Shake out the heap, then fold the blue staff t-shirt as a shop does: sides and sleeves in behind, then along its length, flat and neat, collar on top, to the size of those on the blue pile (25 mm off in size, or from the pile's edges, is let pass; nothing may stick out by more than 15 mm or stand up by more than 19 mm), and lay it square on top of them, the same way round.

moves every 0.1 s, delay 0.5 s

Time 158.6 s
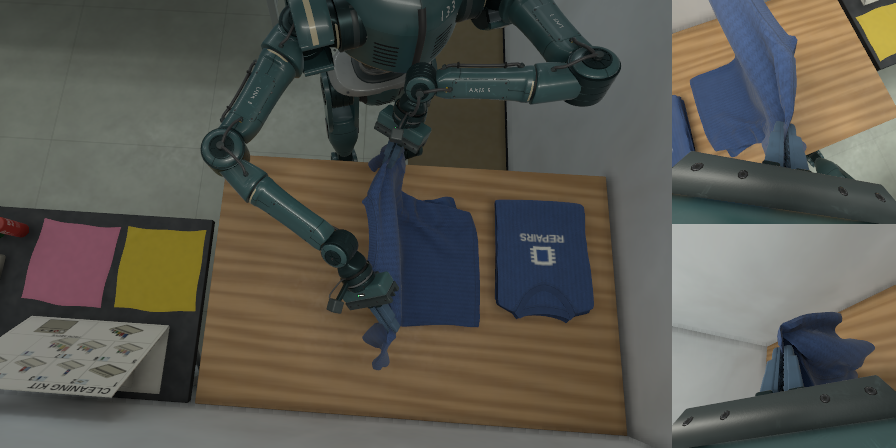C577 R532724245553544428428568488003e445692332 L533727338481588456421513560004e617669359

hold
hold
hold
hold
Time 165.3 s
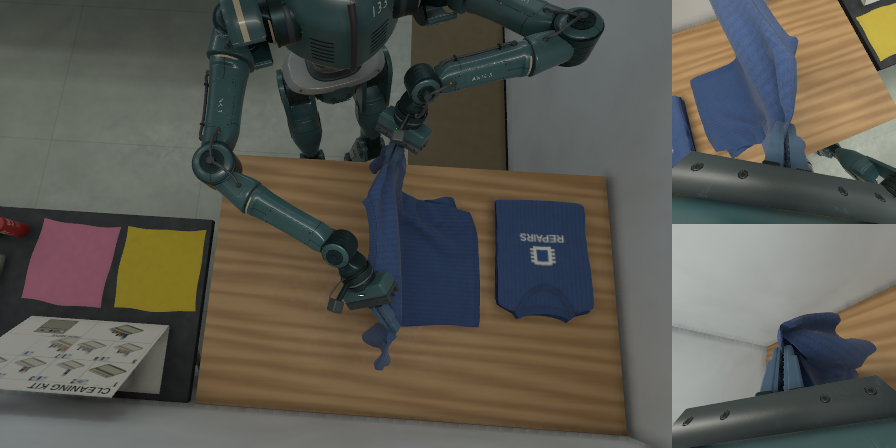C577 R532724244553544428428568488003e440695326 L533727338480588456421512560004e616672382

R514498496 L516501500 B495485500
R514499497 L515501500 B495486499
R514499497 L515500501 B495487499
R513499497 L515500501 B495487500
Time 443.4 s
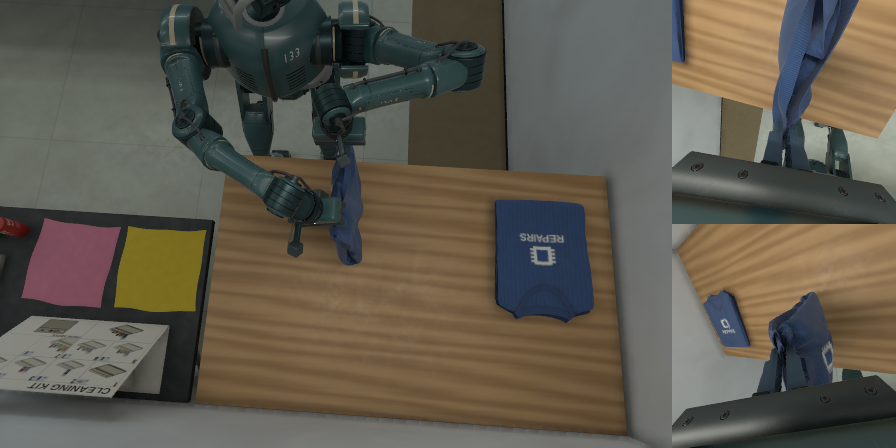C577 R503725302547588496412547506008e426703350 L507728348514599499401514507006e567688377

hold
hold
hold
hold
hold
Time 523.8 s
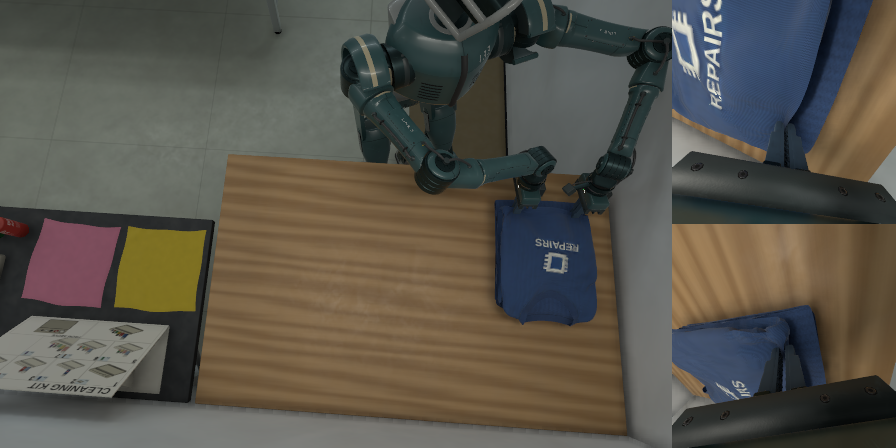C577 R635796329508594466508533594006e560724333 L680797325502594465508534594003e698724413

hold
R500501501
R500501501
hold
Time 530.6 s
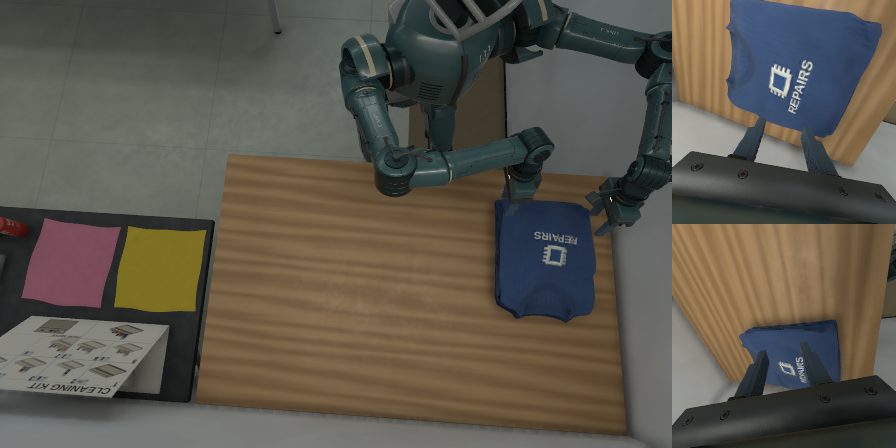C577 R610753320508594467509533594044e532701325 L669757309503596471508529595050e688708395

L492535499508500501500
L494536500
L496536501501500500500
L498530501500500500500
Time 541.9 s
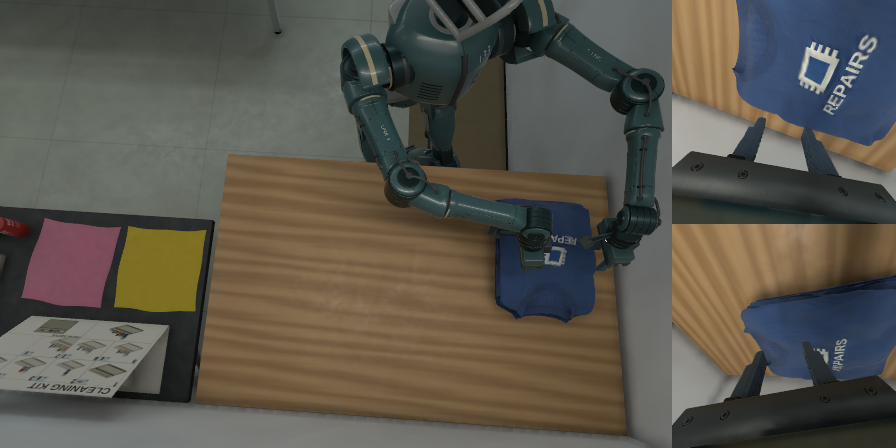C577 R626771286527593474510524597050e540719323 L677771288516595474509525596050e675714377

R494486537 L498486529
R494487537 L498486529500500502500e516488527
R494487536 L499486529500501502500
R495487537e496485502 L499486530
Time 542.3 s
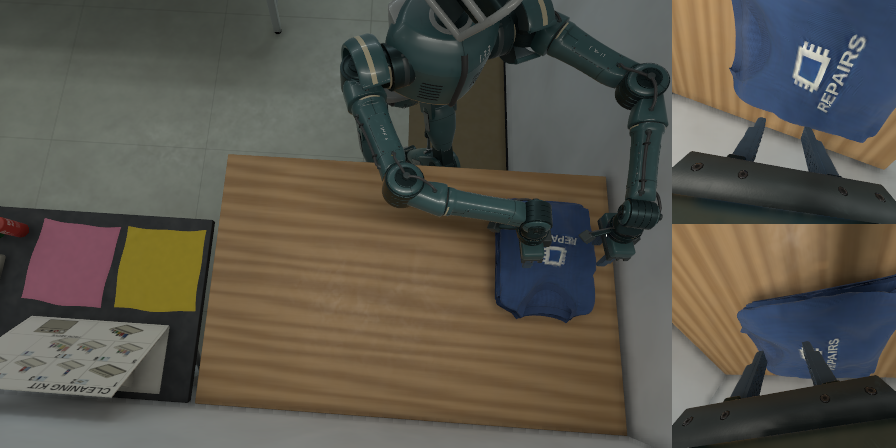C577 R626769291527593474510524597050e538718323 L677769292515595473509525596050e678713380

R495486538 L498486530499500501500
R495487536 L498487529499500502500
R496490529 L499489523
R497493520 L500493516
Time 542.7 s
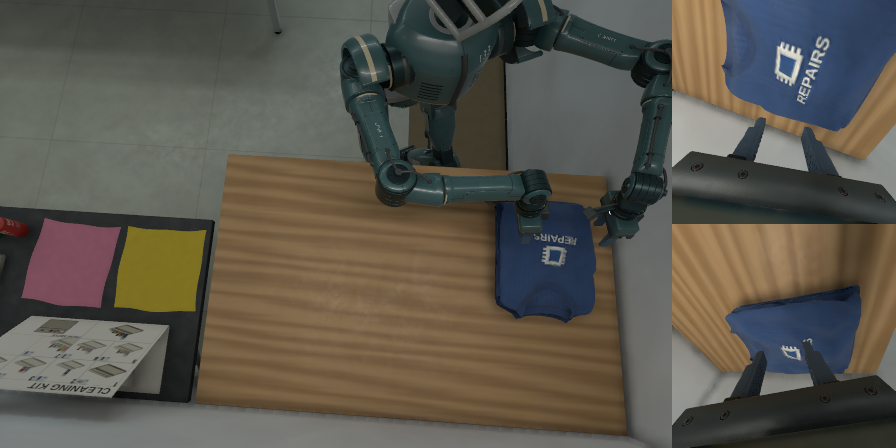C577 R624764305528592474510524596050e534713322 L676764303514595472509527596050e686708391

R498496511 L500496508
L500499503
hold
hold
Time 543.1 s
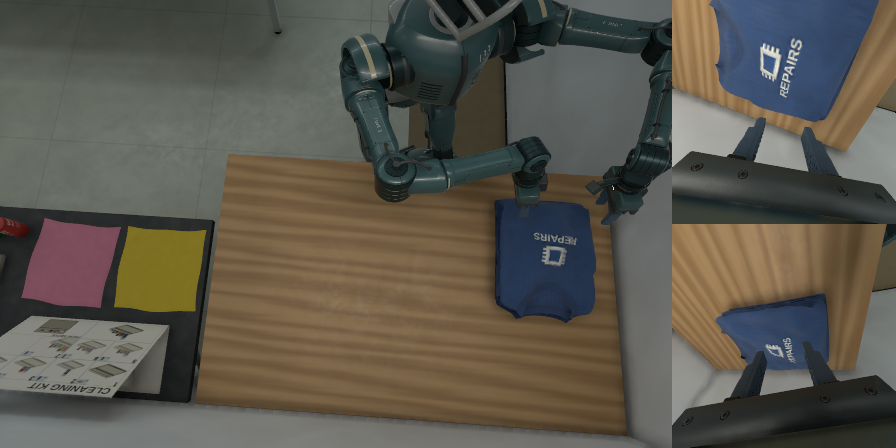C577 R621757323528593474510524596050e532707323 L676757318511595471509528596050e692706404

R497501500 L495501497501503500532
R493501501500500501500 L490502493502507500500
R489500502 L485503490504510500500
R486499503499501501500 L483506489505513500500
R484500504 L482509488506514500500
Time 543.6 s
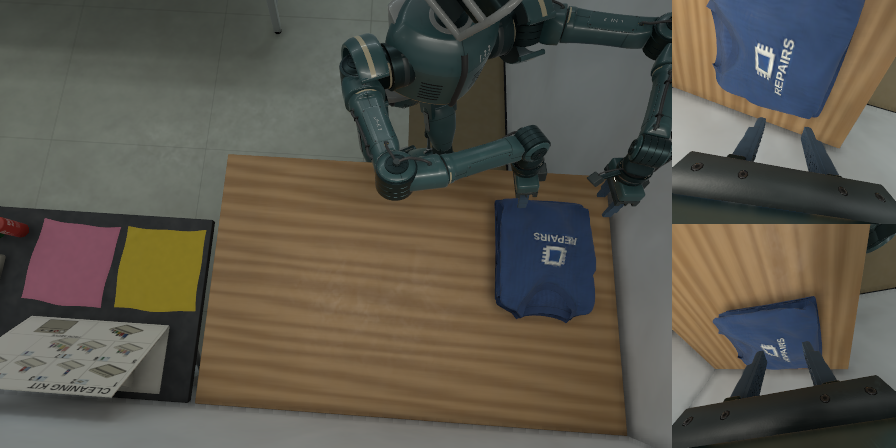C577 R620756327527593474510524597050e533705324 L675756321511595471509528596050e694706407

R484501503500500502500 L483511489506514500500
R485500502 L484513490506515500500
R485500503500500501500 L486516491505515500500e490502482
R485500503500500501500 L487518492505514500500
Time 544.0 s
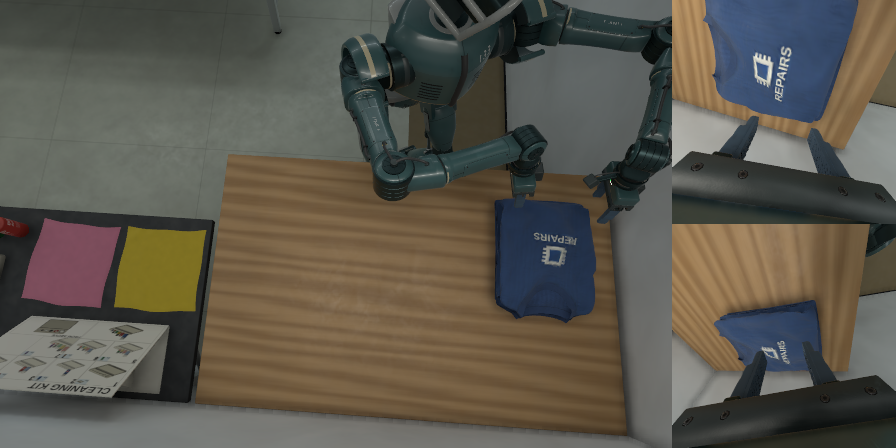C577 R618756328526593474510524597050e531704323 L672757318509596474518524595073e692706403

R484500502500500502500 L488519493505514499500
R485500502 L489521494506514499500
R485500502499501501500 L490522495506514500500
R485500502499501502500 L491524496505514500500
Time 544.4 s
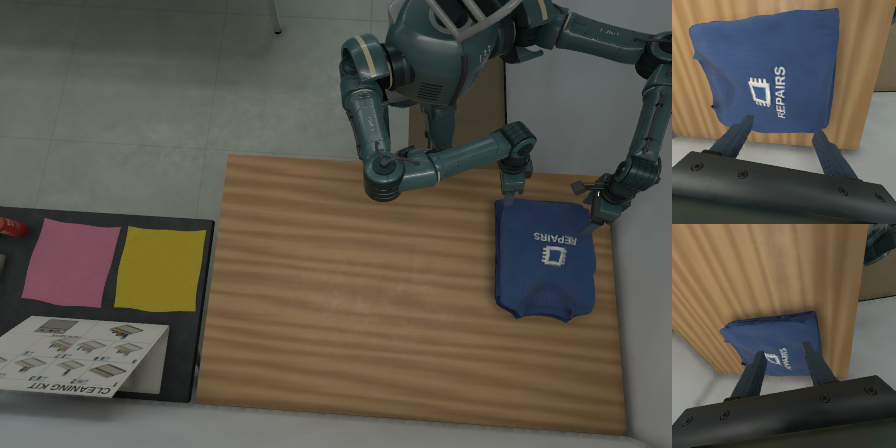C577 R611756329525593473510525596050e526704323 L664761314504598481538516591082e688707394

R485500501 L493525497505514500500
R485500501 L495526498505514500500
R485500501500500501500 L495527498505513500500
R486500501 L496531498e492513489
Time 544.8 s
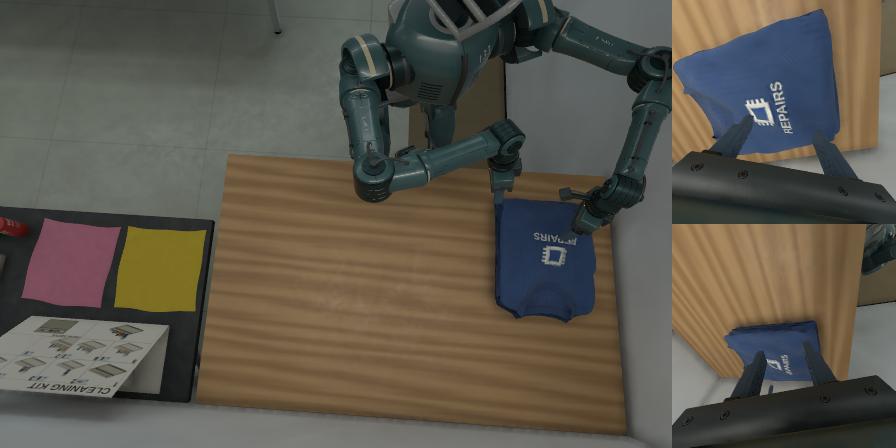C577 R604756330523594473510525596050e520703322 L659770310501599489557508582082e683710387

R487501501 L497535499501502500500e495513494
R489501501 L498532500
R492500500 L500525500
L500514499
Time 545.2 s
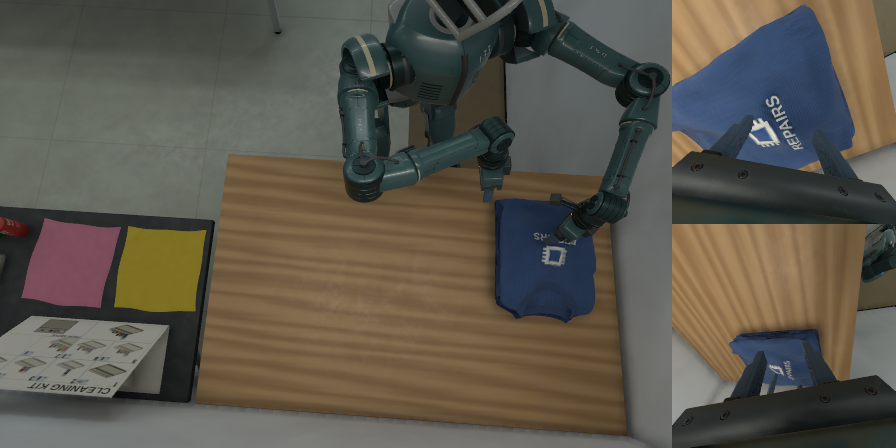C577 R598756331521594472510526596050e515703322 L656780309500600497573502568082e679716381

R499500500
hold
L500503500500500500500
hold
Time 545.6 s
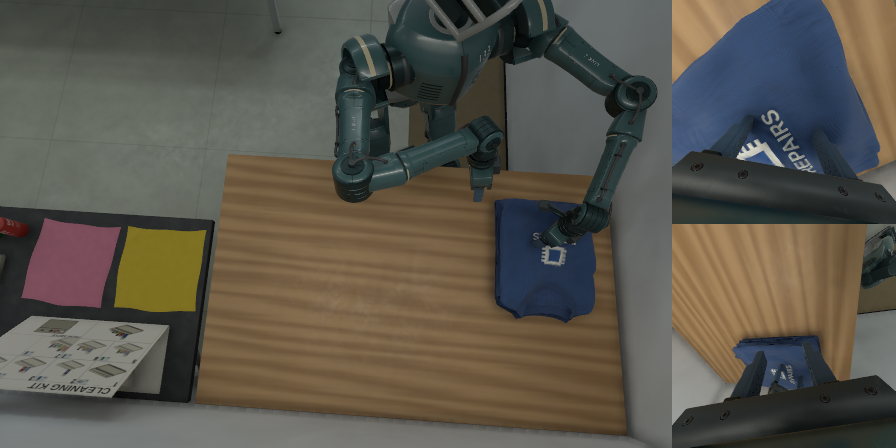C577 R592756332521594472510526596050e510703322 L654794308500600501578500563082e677722377

hold
hold
hold
hold
hold
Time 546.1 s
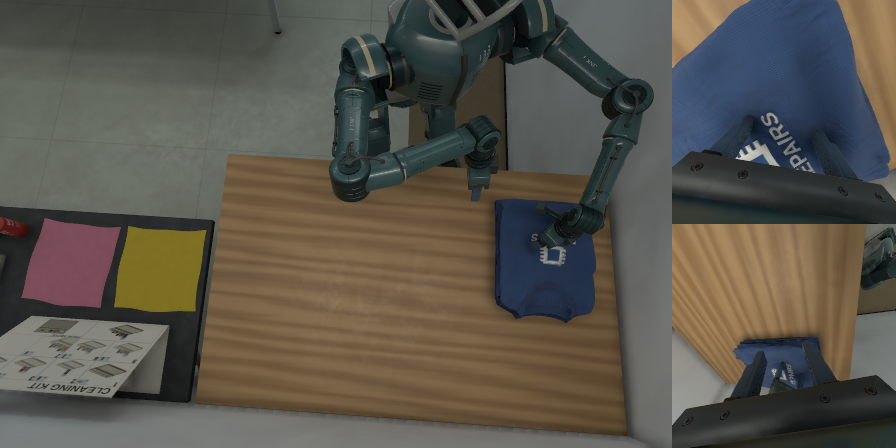C577 R591756332520594472510526596050e509703322 L654797308500600500578500563082e676724377

hold
L500494500
L500484500
L501475500499498500500
L502469500499496500500
R500500500 L505469499497493500500e505483507
L508473498496489500500e506484509
L513476498495487500500e507486510
L517479498495486500500
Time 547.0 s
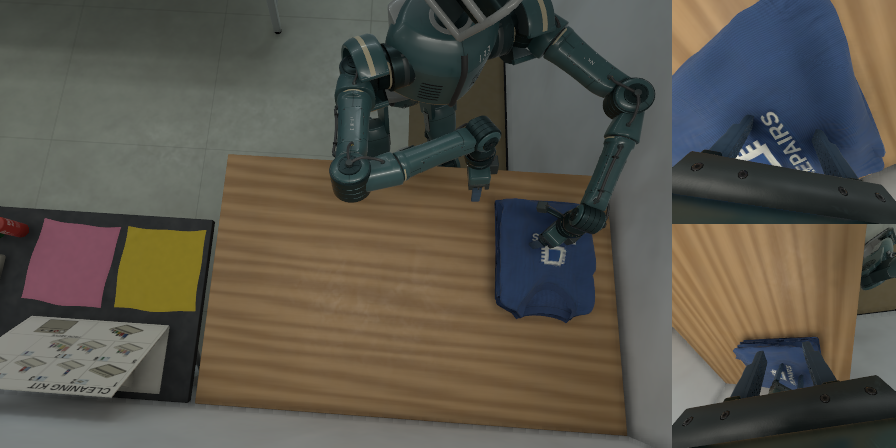C577 R591756332520594472510526596050e509703322 L654794308500600500578500563082e677722377

L521482497495486499500
L524486497496487499500
L521491497497490500500
L516496498497493500500
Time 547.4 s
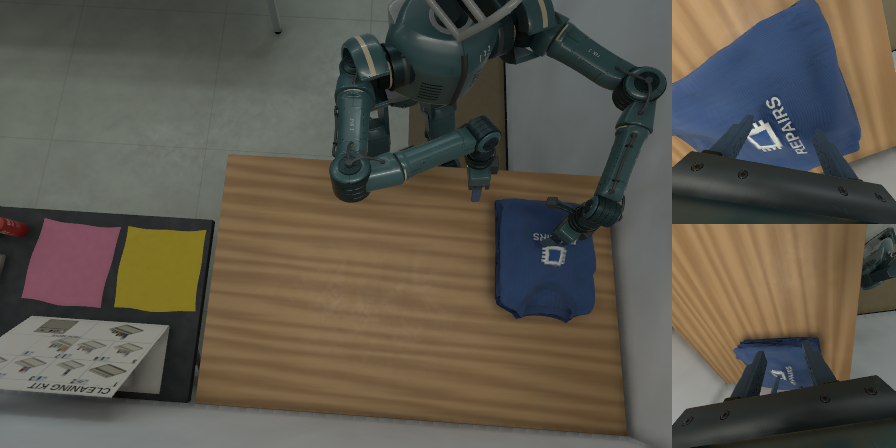C577 R591756332520594472510526596050e509703322 L656783308500600497573502569082e679716380

L509498499498496499500
hold
hold
hold
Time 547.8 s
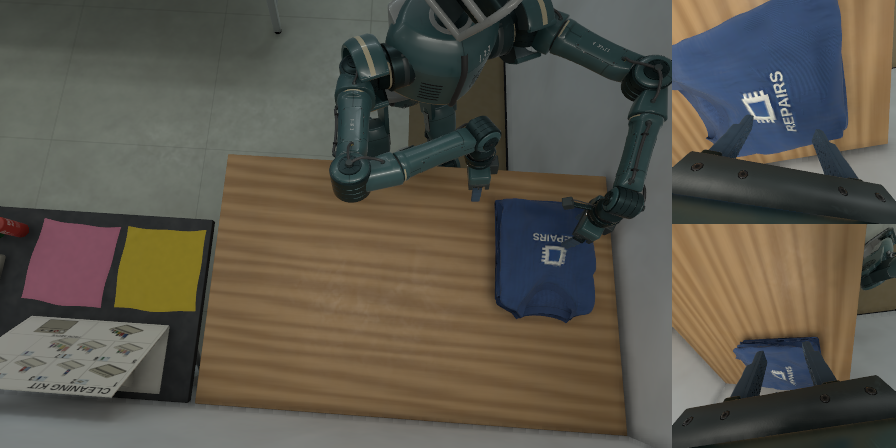C577 R591756332520594472510526596050e509703322 L665773307503599489555508583082e682712385

L500496504499498500500
L500490509497496500500
L501484514496494500500
L501481518495492500500
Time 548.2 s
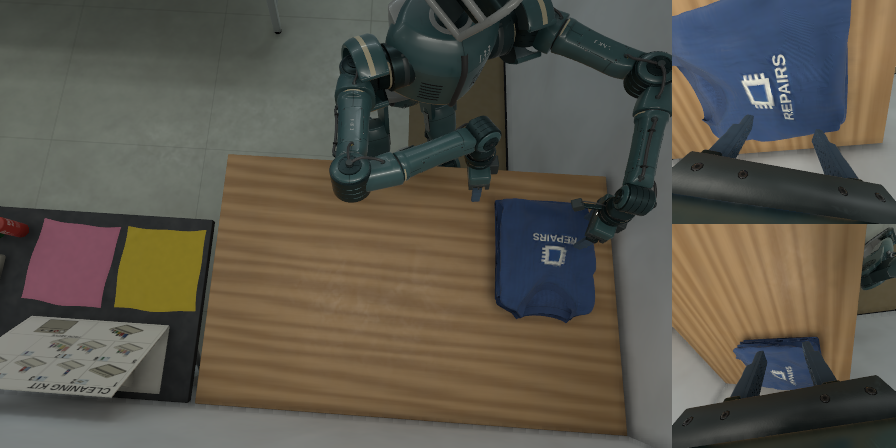C577 R591756332520594472510526596050e509703322 L669772306504599487549510587082e684712387

L501478520494492499500
L502478520494492499500e511488526
L502478520495492500500
L501480519495492500500
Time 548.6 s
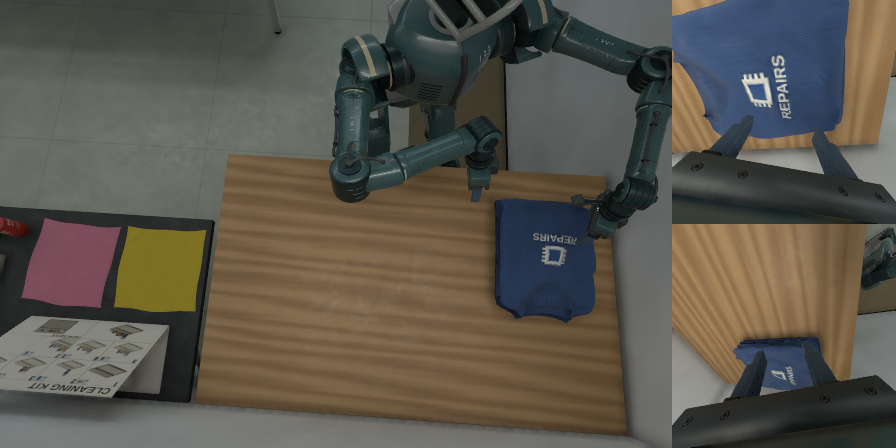C577 R591756332520594472510526596050e509703322 L670769309505599484545512588082e685711389

L501484515496493500500
L501488511497495500500
L500493506
L500498502
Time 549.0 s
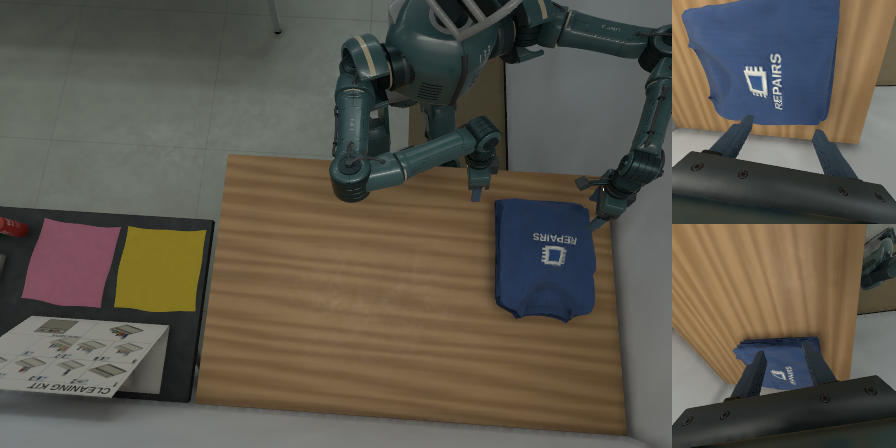C577 R591756332520594472510526596050e509703322 L670761316508597477536519591082e691707400

hold
hold
hold
hold
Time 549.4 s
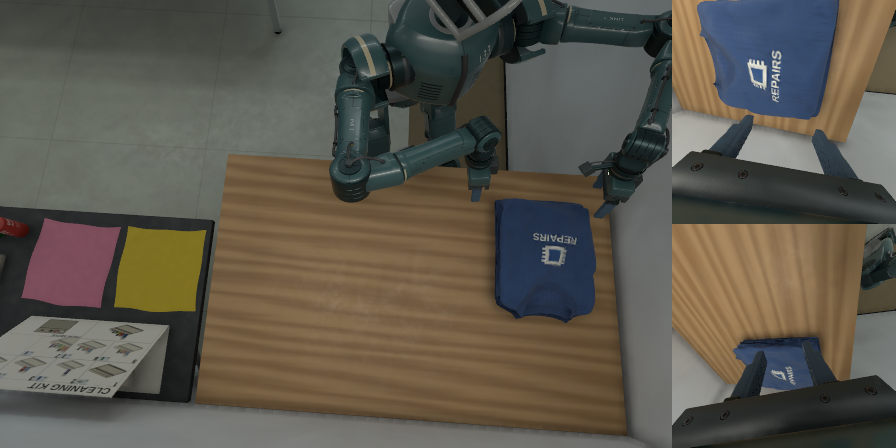C577 R591756332520594472510526596050e509703322 L671753323511595471526525593082e694705408

hold
hold
hold
hold
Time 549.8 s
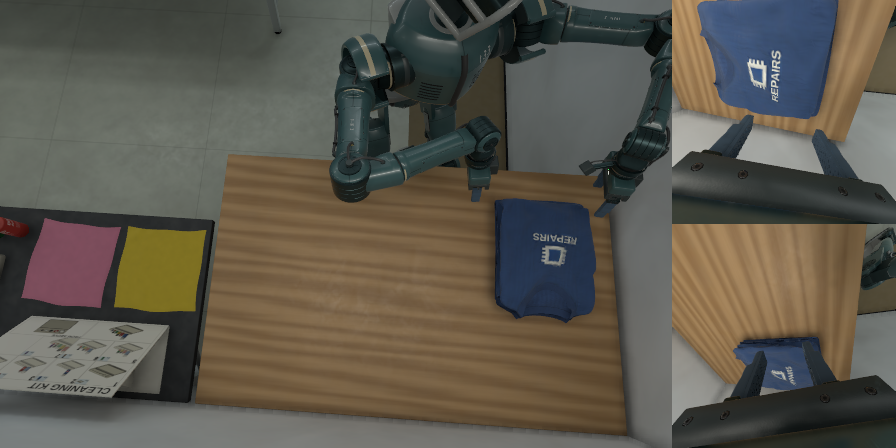C577 R591756332520594472510526596050e509703322 L671753324511595471526525593082e694704408

hold
hold
hold
hold
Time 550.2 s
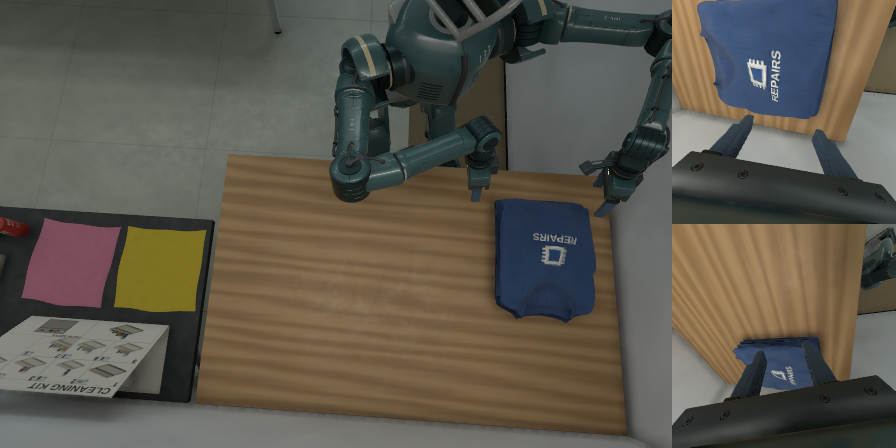C577 R591756332520594472510526596050e509703322 L671753324511595471526525593082e694704408

hold
hold
hold
hold
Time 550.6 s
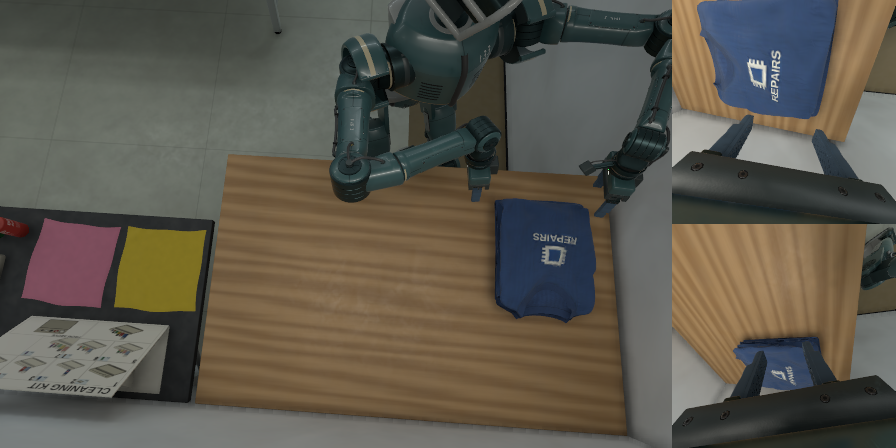C577 R591756332520594472510526596050e509703322 L671753324511595471526525593082e694704408

done
